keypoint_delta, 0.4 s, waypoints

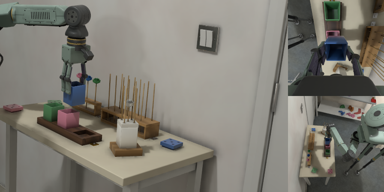R -212 351 1521, 0 100 7, 73 -5 69, 55. Base. Camera 520, 2 23 97, 100 -8 0

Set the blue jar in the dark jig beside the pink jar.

R542552440508501510494500498 B500500500
